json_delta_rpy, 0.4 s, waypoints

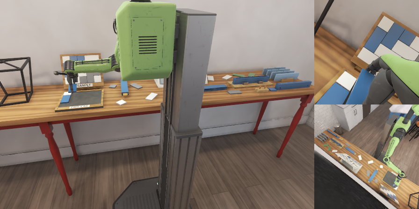R 443 -586 83, 10 -12 -99, 9 -99 13, 96, tips 14 -9 124, 24 102 125, 6 102 125, -10 43 55. Base. Camera 146 652 628, -20 -84 -51, -98 22 2

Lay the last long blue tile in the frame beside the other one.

{"arm": {"position": {"x": -2.0, "y": 5.6, "z": -55.1}, "rotation": {"roll": 6.0, "pitch": 5.2, "yaw": -4.5}, "grip": 0.85, "thumb": {"thumb_x": 0.1, "thumb_y": 16.0, "thumb_z": 3.1}, "index": {"index_x": -0.6, "index_y": -7.9, "index_z": 1.9}, "middle": {"middle_x": 0.4, "middle_y": -7.5, "middle_z": 0.7}, "ring": {"ring_x": 0.0, "ring_y": 0.0, "ring_z": -0.1}}}
